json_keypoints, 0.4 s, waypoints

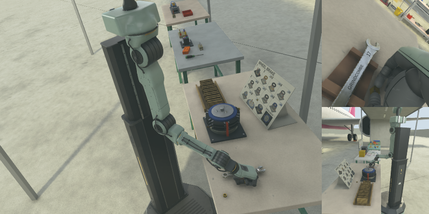R 455 194 -3, 0 0 -100, 56 83 0, 3, tips 23 39 128, 24 71 130, 8 52 87, -13 49 77. Base. Camera 1032 -504 1156, -73 39 -56, 57 80 -19
{"arm": {"points": [455.4, 193.9, 116.9, 448.9, 184.3, -3.1, 461.8, 203.7, -3.1], "thumb": [22.5, 39.0, 127.5], "index": [24.4, 70.9, 129.5], "middle": [7.8, 51.8, 86.5], "ring": [-13.2, 49.0, 76.5]}, "base": [0.0, 0.0, 0.000]}

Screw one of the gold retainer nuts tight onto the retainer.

{"arm": {"points": [455.4, 194.0, 120.2, 449.9, 185.7, 0.2, 461.0, 202.3, 0.2], "thumb": [23.5, 45.5, 125.8], "index": [25.5, 65.1, 127.6], "middle": [7.8, 52.2, 80.2], "ring": [-13.2, 49.0, 71.5]}, "base": [-0.3, 0.0, 0.001]}
